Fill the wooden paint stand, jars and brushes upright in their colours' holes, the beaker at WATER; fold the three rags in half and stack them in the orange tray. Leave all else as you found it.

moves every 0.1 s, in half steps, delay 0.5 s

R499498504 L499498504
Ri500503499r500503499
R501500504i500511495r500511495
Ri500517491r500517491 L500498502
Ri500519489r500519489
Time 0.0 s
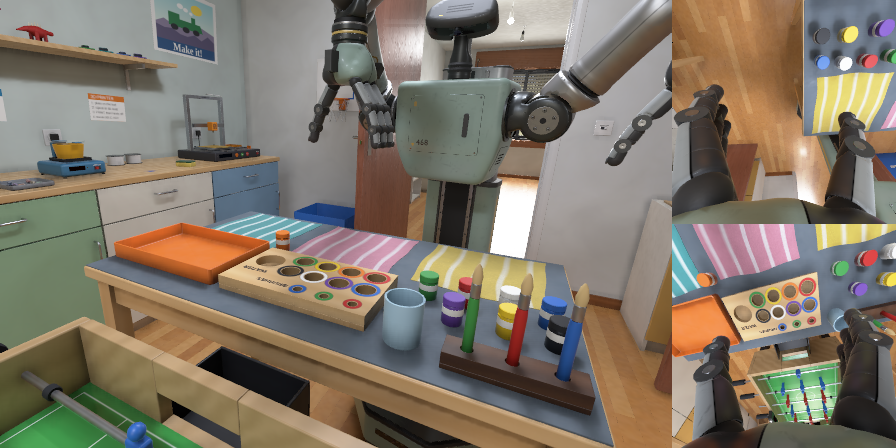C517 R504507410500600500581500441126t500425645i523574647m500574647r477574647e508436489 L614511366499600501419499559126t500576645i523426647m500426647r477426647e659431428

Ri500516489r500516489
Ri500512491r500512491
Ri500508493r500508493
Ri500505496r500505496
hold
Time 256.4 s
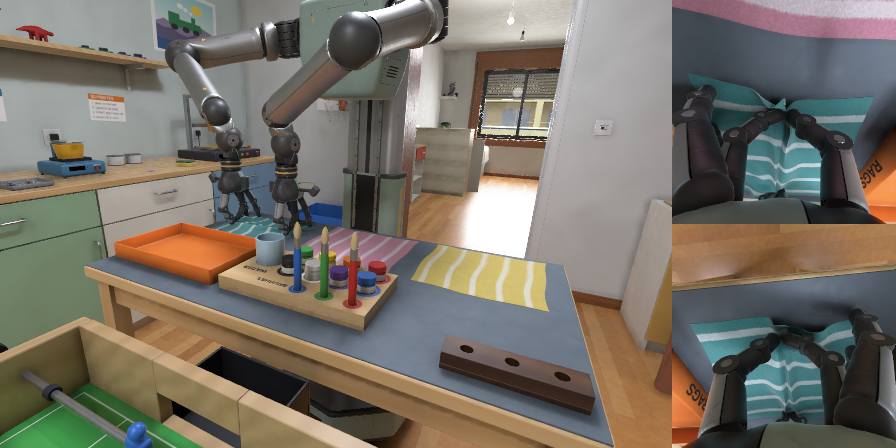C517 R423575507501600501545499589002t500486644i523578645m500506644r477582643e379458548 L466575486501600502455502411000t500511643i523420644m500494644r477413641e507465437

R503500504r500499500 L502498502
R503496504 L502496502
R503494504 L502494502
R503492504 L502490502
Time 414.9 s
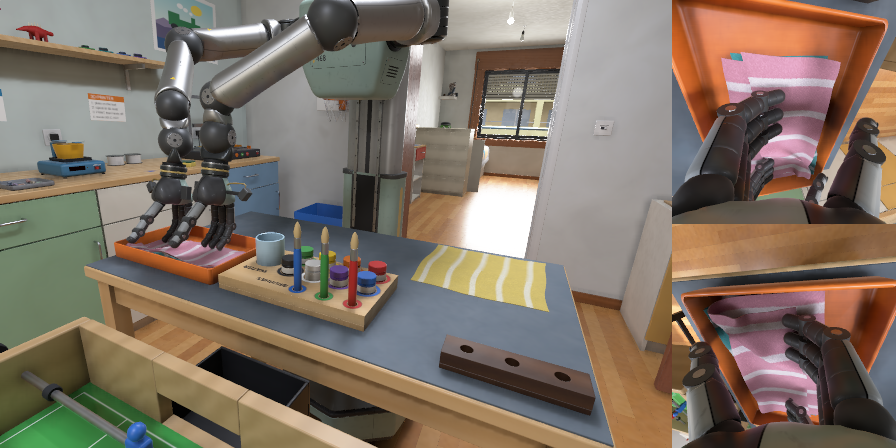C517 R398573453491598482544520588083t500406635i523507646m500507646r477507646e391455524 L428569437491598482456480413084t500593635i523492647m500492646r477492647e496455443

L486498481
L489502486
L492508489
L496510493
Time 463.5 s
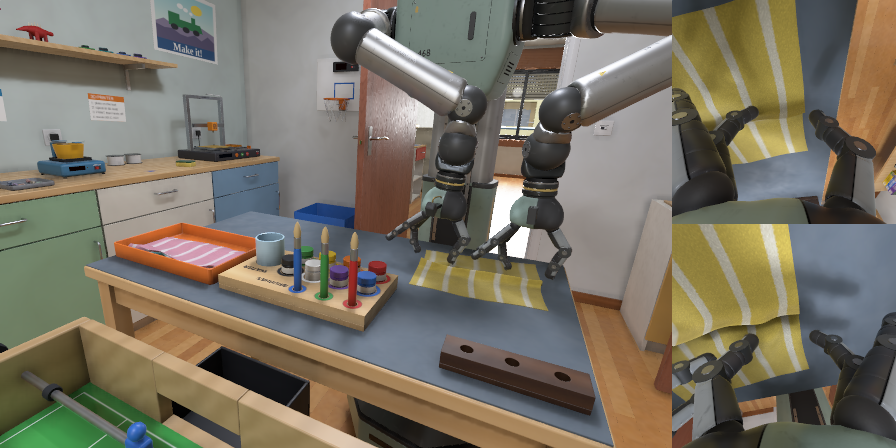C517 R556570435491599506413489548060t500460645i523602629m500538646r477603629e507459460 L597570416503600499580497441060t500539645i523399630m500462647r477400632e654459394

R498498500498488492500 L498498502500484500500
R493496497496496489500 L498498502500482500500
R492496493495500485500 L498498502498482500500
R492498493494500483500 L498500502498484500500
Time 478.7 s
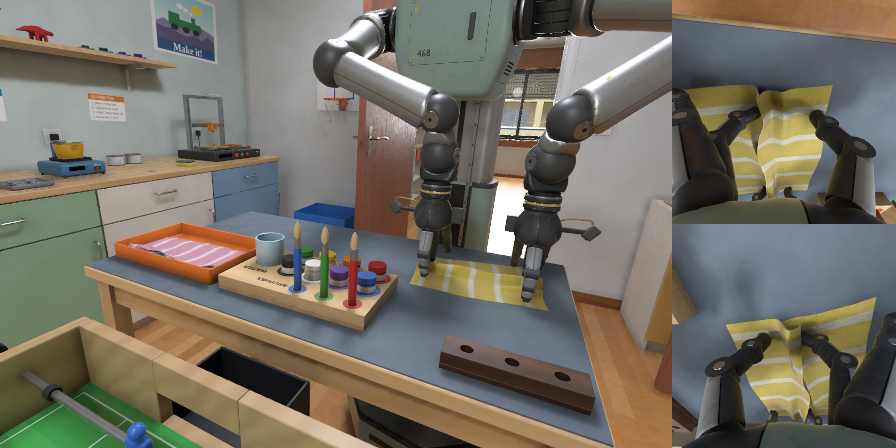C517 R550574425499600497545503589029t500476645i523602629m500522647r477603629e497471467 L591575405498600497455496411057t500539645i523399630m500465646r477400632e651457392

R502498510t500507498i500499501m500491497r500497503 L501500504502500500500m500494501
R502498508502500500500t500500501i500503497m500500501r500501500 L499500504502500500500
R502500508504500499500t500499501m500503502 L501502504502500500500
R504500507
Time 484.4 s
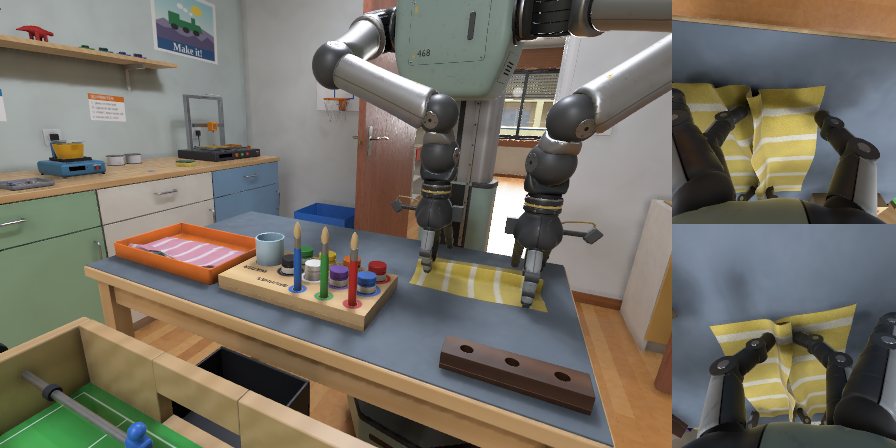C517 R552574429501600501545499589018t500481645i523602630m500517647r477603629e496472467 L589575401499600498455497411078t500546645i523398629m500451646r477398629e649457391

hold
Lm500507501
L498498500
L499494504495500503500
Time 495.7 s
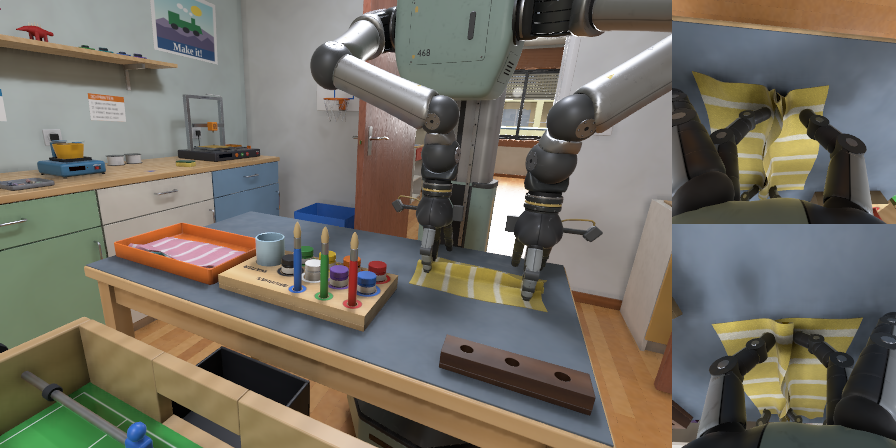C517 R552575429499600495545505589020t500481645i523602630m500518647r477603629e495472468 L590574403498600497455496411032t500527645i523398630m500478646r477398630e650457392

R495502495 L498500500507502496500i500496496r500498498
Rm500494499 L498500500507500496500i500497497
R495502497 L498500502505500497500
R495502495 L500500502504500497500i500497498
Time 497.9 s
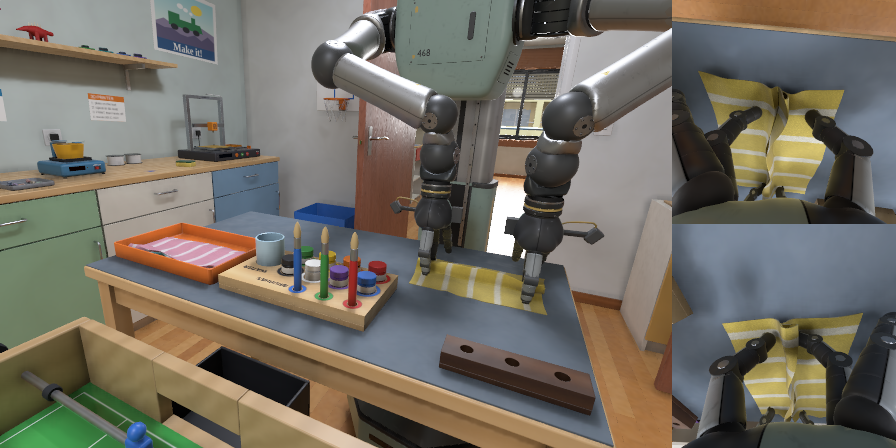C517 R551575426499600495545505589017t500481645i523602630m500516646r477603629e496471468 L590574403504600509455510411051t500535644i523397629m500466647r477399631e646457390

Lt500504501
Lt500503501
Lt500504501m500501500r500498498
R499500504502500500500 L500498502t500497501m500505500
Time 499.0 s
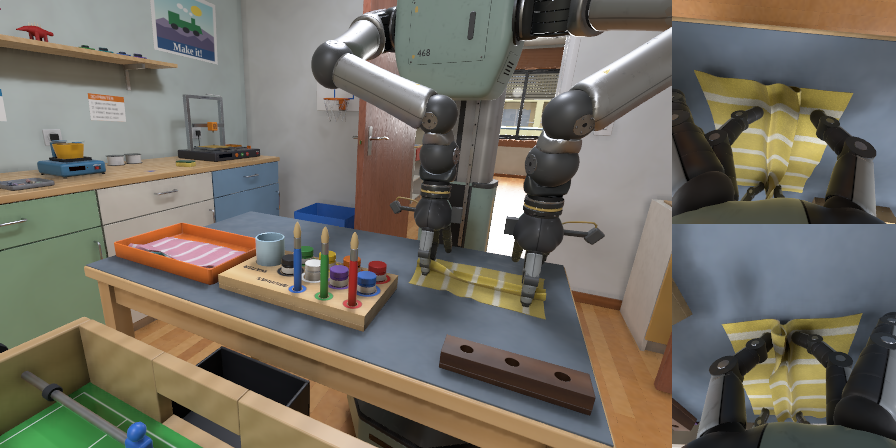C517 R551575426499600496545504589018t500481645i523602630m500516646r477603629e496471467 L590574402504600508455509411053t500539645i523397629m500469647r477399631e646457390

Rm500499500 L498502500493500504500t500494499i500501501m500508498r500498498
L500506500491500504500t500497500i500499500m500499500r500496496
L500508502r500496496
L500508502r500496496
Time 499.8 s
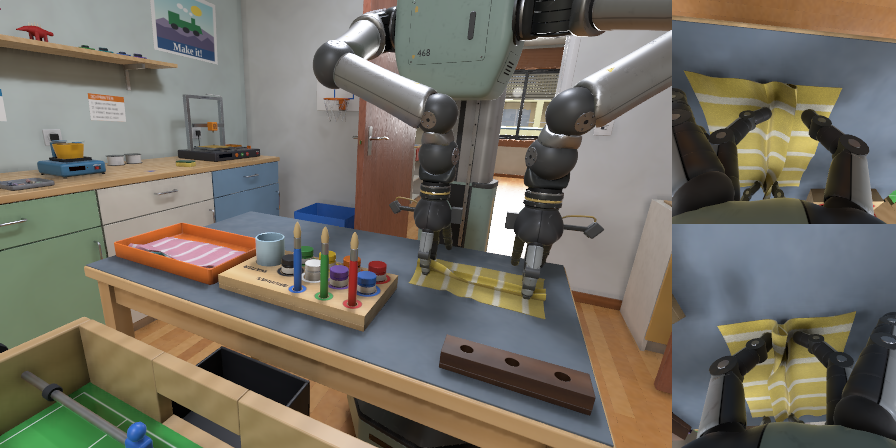C517 R551574427502600502545498589019t500481645i523602630m500518647r477603629e497471467 L589573401498600496455496411034t500529645i523398630m500478646r477401632e650457392

hold
hold
Lm500499501
hold
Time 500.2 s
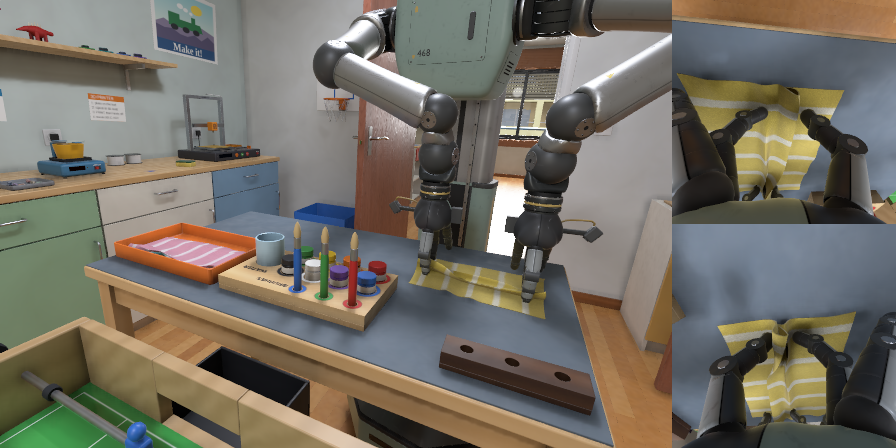C517 R551574427502600502545498589019t500481645i523602630m500518647r477603629e497471467 L589575401498600495455495411038t500529645i523398630m500473646r477401632e650458392

L500500502498500500500
L501500504496500503500
L501500504493500504500
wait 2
Lm500498501
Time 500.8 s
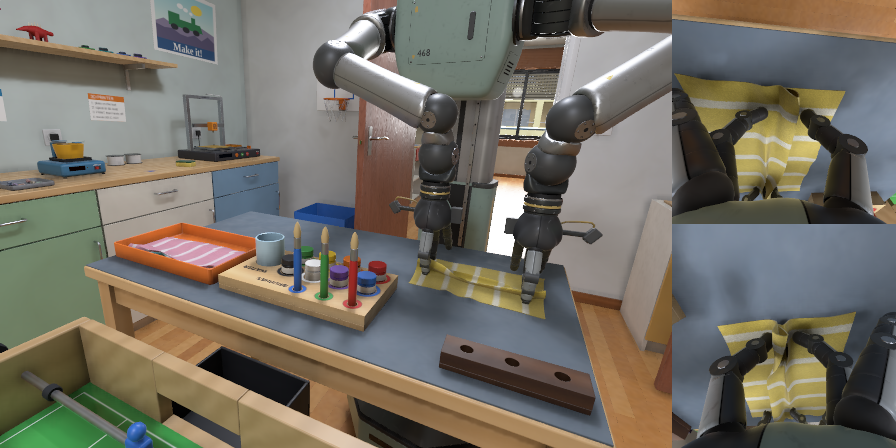C517 R551574427502600502545498589019t500481645i523602630m500517647r477603629e497471467 L589575401498600496455495411038t500529645i523398630m500473646r477401632e650458392

hold
Rt500501500i500501499m500498500 Lt500499500i500499499m500499501r500496497
Rt500505500m500495500 L498502500t500495500m500504501
R498500500m500494500 L498502498
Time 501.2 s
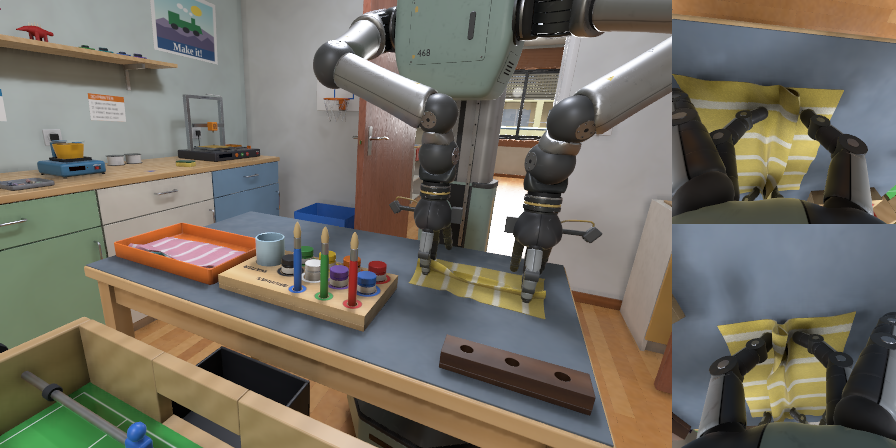C517 R551574427502600502545498589019t500481645i523602630m500517647r477603629e497471467 L589575401496600493455492411038t500529645i523398630m500474646r477401632e651458392

Rt500505500m500494500 L497502495t500495500m500504500
Rt500505500m500494500 L494504493t500495500m500501500
R500498498t500505500m500494500 L494504491t500499500m500503500
Rt500505500m500493499 L494504489t500496499i500500499m500511498r500502501
Rt500505500m500493499 L494504491t500498500i500498498m500501500r500500499
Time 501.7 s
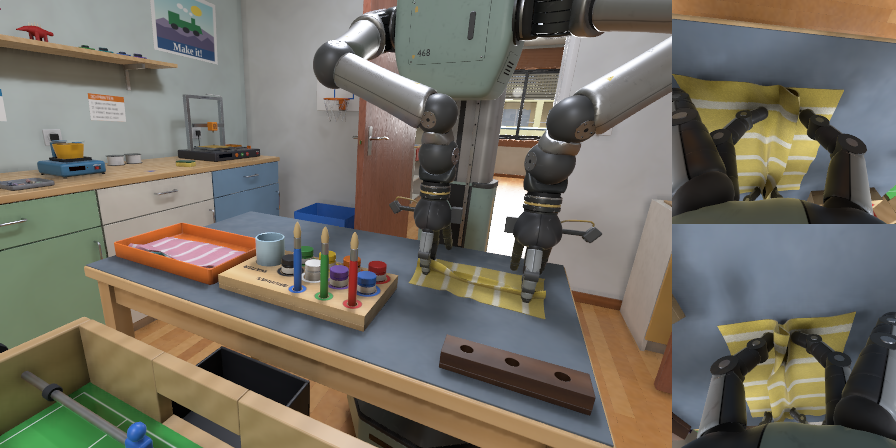C517 R551574427502600502545498589014t500483645i523601631m500515647r477603629e497471467 L589575401496600493455492411035t500526645i523399631m500474646r477398630e651458392

Rt500506500m500492499 L494504491t500496499i500499499m500508498r500501500
Rt500503499m500496498 Lt500491497i500501500m500517496r500503502
Rt500508496i500501499m500487494r500499501 Lt500486495i500504503m500527492
Rt500515493i500498502m500478489r500496503 Lt500502501i500498498m500497501r500499500
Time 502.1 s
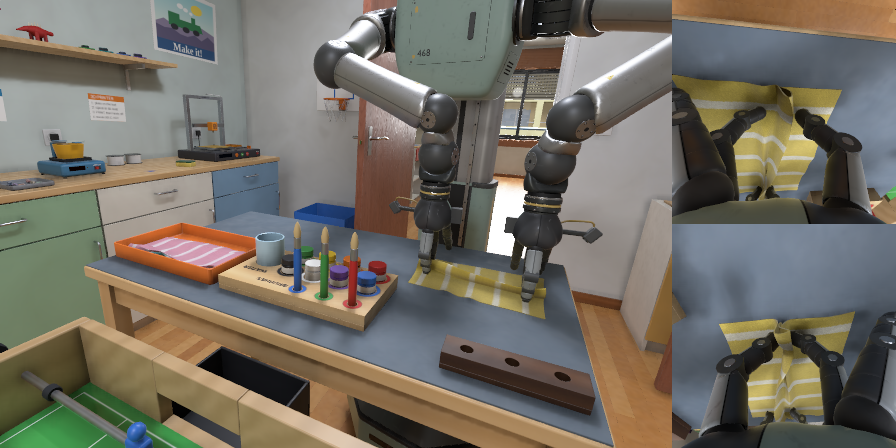C517 R551574426502600502545498589003t500488645i523601631m500509648r477603629e497471467 L589575400497600493455493411034t500522645i523399631m500471647r477398629e651458392

Rt500519491i500495504m500471484r500493506 Li500493494m500491504r500496498
R499500504i500493506r500494505 Lm500492504
Ri500493505r500494505 Lt500502501
Ri500493505r500494505 Lt500494499i500498498m500506499r500502502
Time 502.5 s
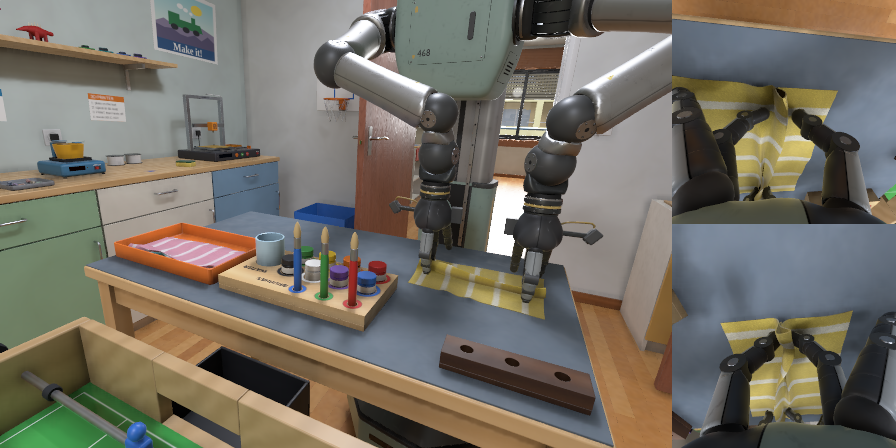C517 R551574426502600502545498589002t500489646i523601631m500509648r477603629e497471467 L588575399497600493455492411018t500516643i523403634m500481644r477400631e650458392

Ri500494504r500493505 Lt500501501i500497497m500499502r500499499
Ri500494504 Lt500498499i500497498m500503500r500499499
Ri500495503 Lt500504501i500496496m500498502
Rr500497502 L500498500t500506501i500497497m500494502r500498498
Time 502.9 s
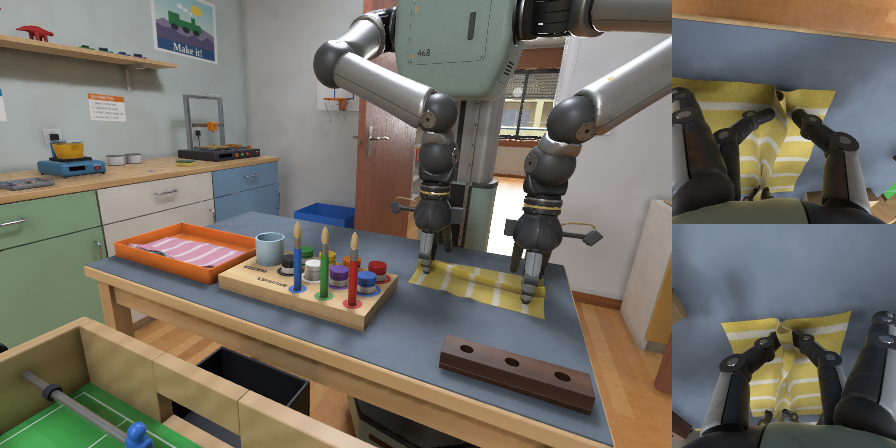C517 R551574426502600502545498589001t500490646i523595636m500508648r477596635e497471467 L588575399496600492455491411019t500519644i523401632m500482645r477398629e650458392

Ri500497501 L500494500502500500500t500509501m500489502
Ri500497501 L500494502t500511500m500484501
Ri500497502 L499494504504500497500t500512500m500481500
Ri500495502 L499494504t500512500m500480499
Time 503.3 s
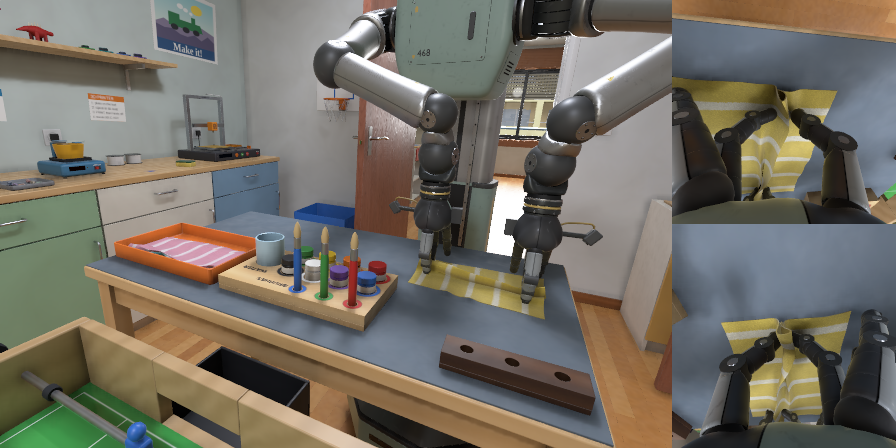C517 R551574426502600502545498589001t500490646i523588641m500508648r477590640e497471467 L588575399496600492455492411015t500517644i523400631m500484645r477399631e650458392

Ri500496502 L498494502t500511500m500487499
Ri500498501 Lm500496500
Ri500498501 L501498504e495494497
Lm500503501
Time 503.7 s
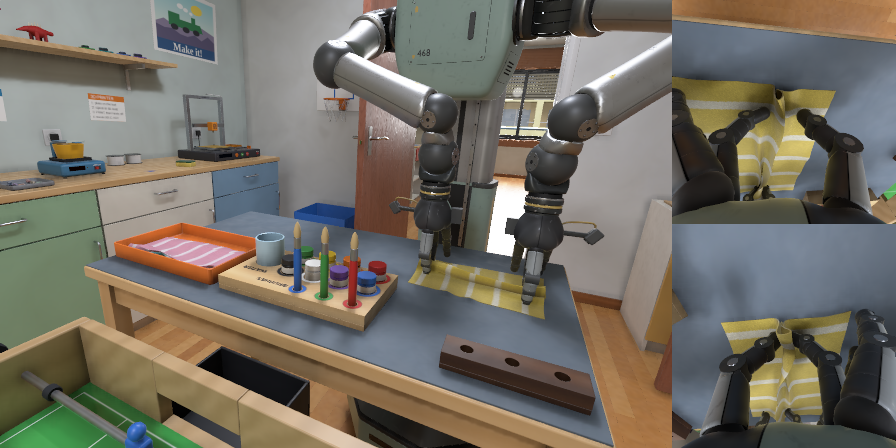C517 R551574426502600502545498589001t500490646i523583643m500508648r477587641e497471467 L588575399497600494455493411035t500526645i523398629m500473647r477399631e650458392

Ri500499500 Lm500503500
Ri500499500 Lm500503500
hold
L501500504
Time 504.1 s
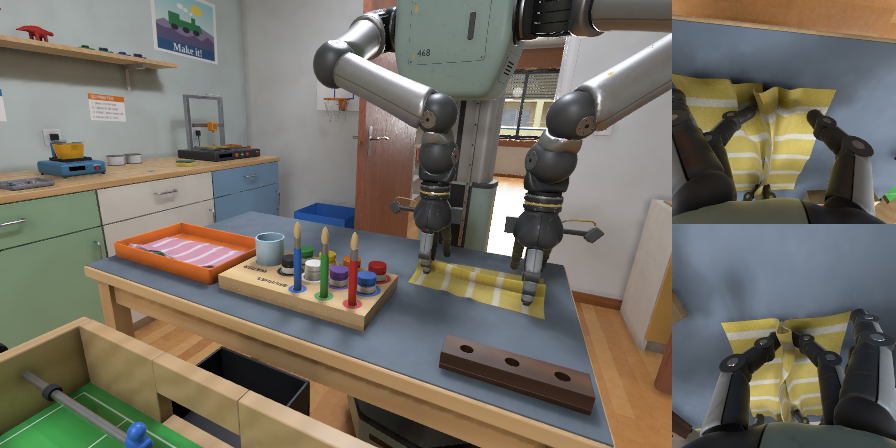C517 R551574426502600502545498589001t500490646i523580645m500508648r477587641e497471467 L588574399498600495455494411061t500537645i523398629m500459646r477399631e650458392

hold
L498502502
L498502502
L500502502m500499500
L500504502
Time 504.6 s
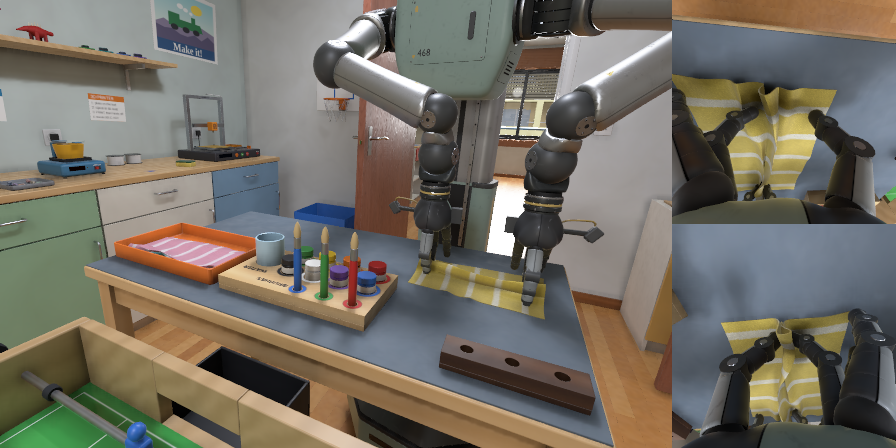C517 R551574426502600502545498589001t500490646i523577645m500508648r477587641e497471467 L588574399498600495455494411058t500538645i523398629m500463647r477399631e649457391

L501504504500500500500
hold
L500502502m500498501
Lm500497501
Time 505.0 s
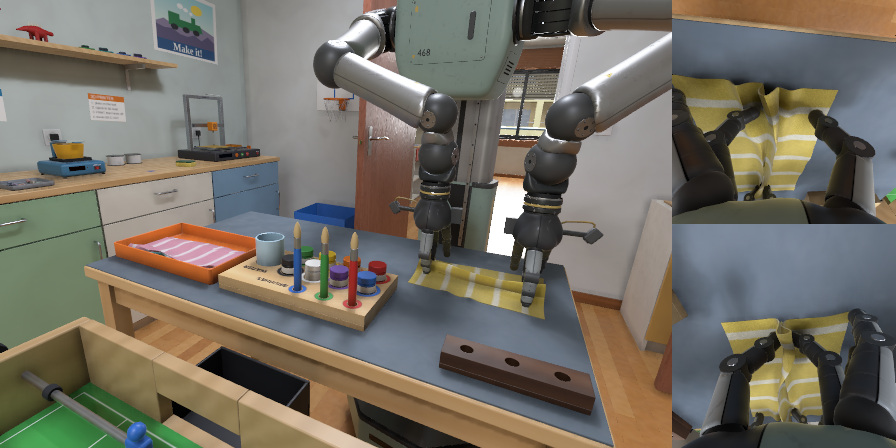C517 R551574426502600502545498589001t500490646i523577645m500508648r477587641e497471467 L588575399498600495455494411057t500538645i523398629m500464646r477399631e649457391

hold
L500500502m500497501
L501496504
L501492504m500497501
L501488504m500497501
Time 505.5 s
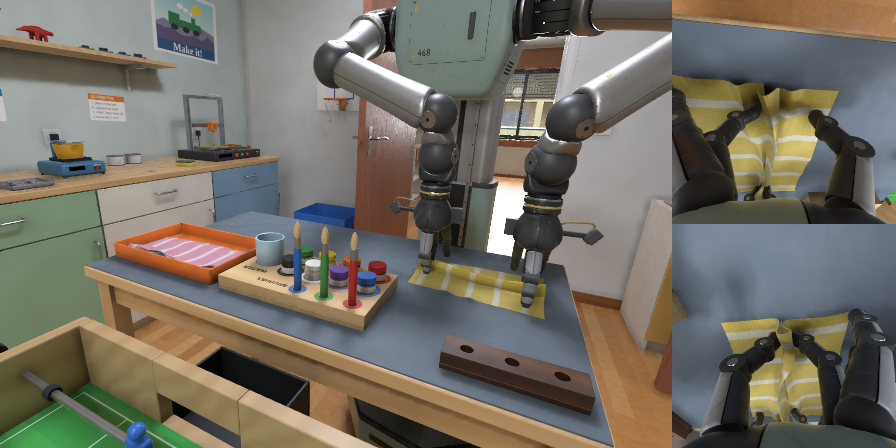C517 R551574426502600502545498589001t500490646i523577645m500508648r477587641e497471467 L588575399498600495455495411057t500538645i523398629m500464646r477399631e649457391

L501486506m500499500
L502486508m500501500
L502490510m500502499
L505494513
L507500513
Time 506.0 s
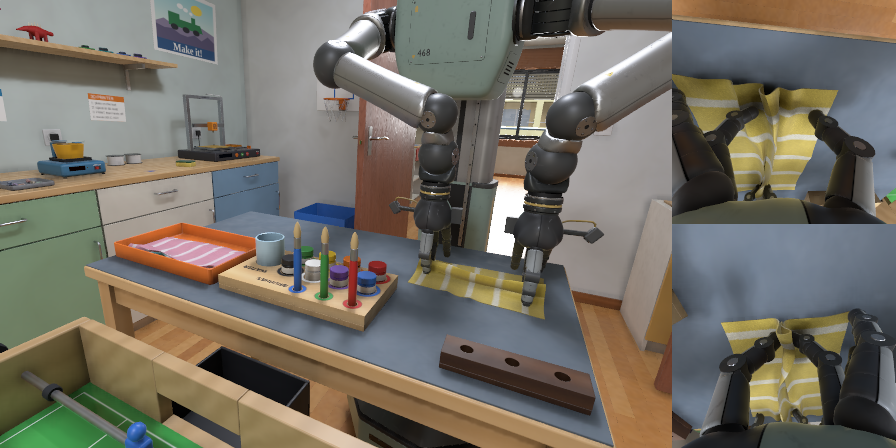C517 R551574426502600502545498589001t500490646i523577645m500508648r477587641e497471467 L588574399498600495455495411059t500538645i523398629m500462647r477399631e649457391

L506504511
L502506508
L499508506
L499508504
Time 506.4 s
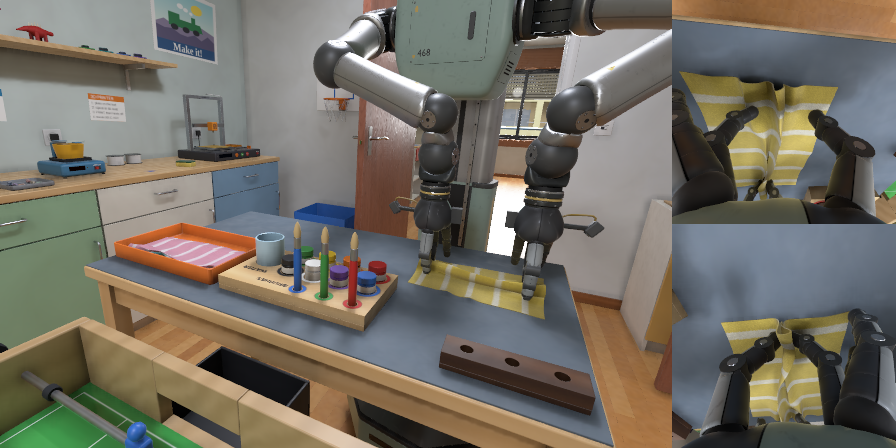C517 R551574426502600502545498589001t500490646i523577645m500508648r477587641e497471467 L589572401497600495455494411058t500538645i523398629m500463647r477399631e650456392

L500508502
L500506502
L500504502
L500504502
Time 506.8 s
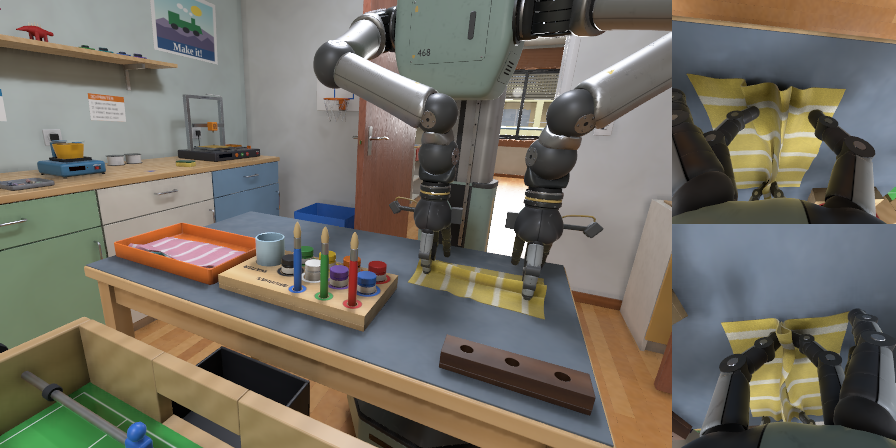C517 R551574426502600502545498589001t500490646i523577645m500508648r477587641e497471467 L590573402498600495455494411058t500538645i523398629m500463646r477399630e651457392

hold
Lm500499501
hold
hold
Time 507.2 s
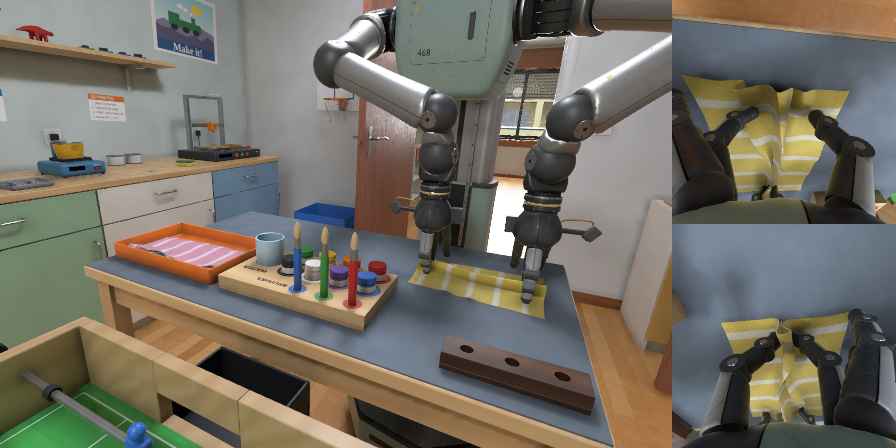C517 R551574426502600502545498589001t500490646i523577645m500508648r477587641e497471467 L590575402498600495455495411058t500538645i523398629m500463646r477399630e650458392

L498502500m500499502
L498502498
L497502496
L497504495
L496504493
L494504493
L494504491m500504501
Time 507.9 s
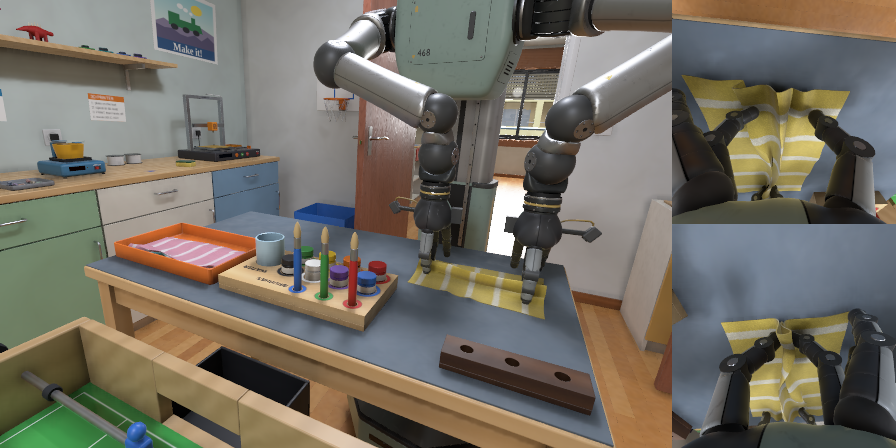C517 R551574426502600502545498589001t500490646i523577645m500508648r477587641e497471467 L590575402498600496455495411058t500538645i523398629m500463646r477399630e650458392

L494504491m500506500
L494504491m500509500
L494504491m500511500
L494504491m500513500
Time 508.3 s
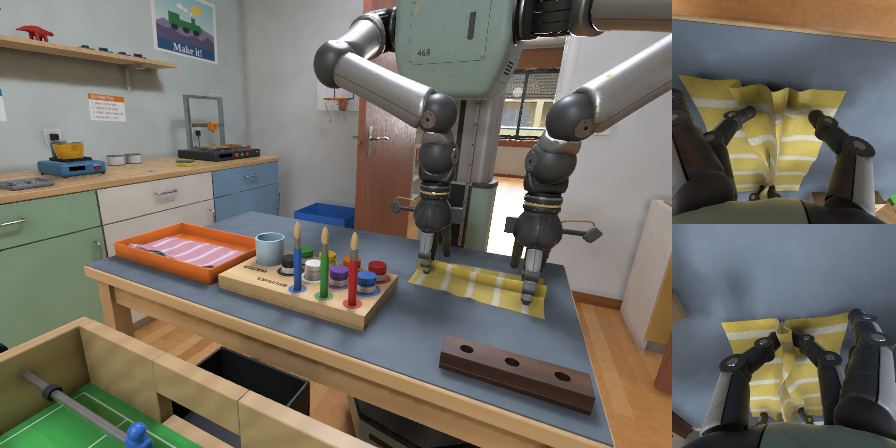C517 R551574426502600501545498589001t500490646i523577645m500508648r477587641e497471467 L589574401498600496455496411062t500538645i523398629m500459647r477399630e650457392

L494504489m500515499
L493504487m500517499
L493504487m500518499
L494504489m500518499
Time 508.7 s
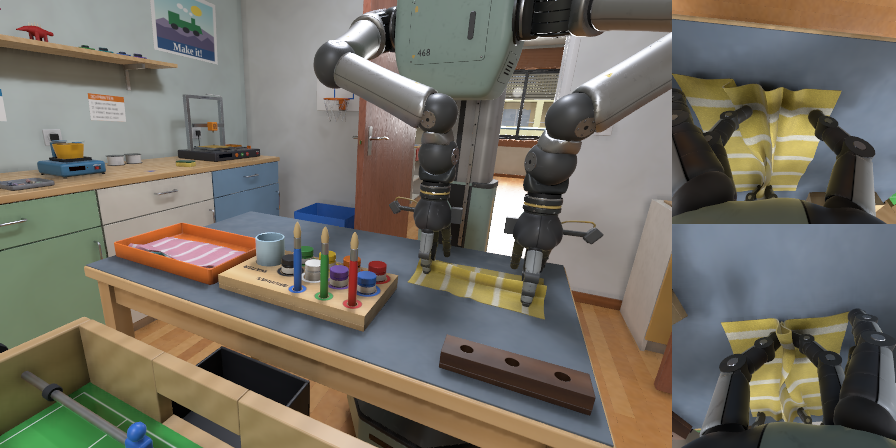C517 R551574426502600501545498589001t500490646i523577645m500508648r477587641e497471467 L588575400498600497455496411066t500538645i523398629m500455647r477399630e649457391

L494502489m500518498
L493502487m500517498
L494502491
L494500493
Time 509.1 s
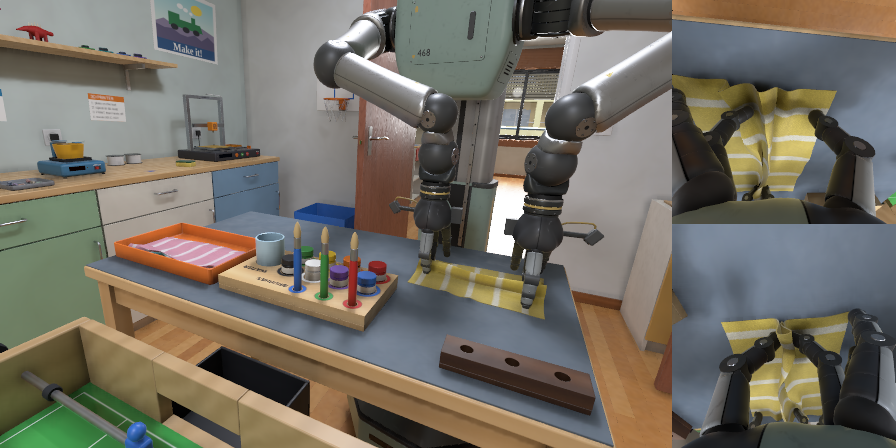C517 R551574426502600501545498589001t500490646i523577645m500508648r477587641e497471467 L588575398498600497455496411064t500538645i523398629m500457647r477399630e648458391

L495500497m500502500
L495500497m500499501
Lm500497501
Lm500496501
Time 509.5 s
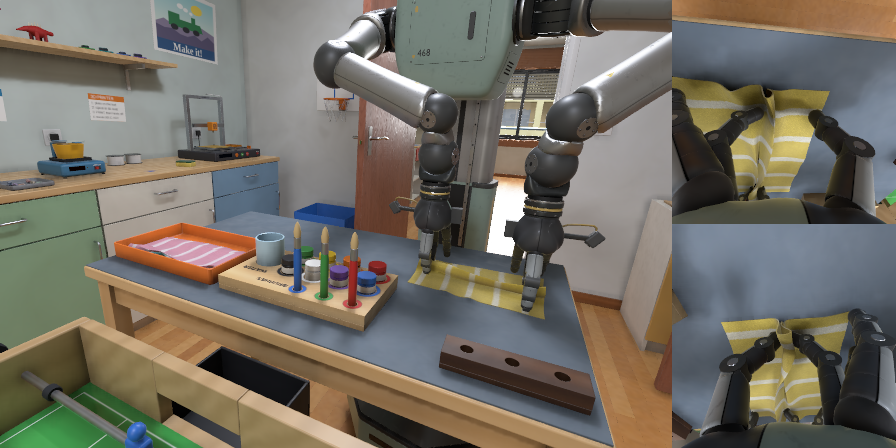C517 R551574426502600502545498589001t500490646i523577645m500508648r477587641e497471467 L587575396498600496455495411050t500538645i523398629m500471645r477399630e648458391

L498500500m500495501
Lm500494502
Lm500493502
Lm500492502
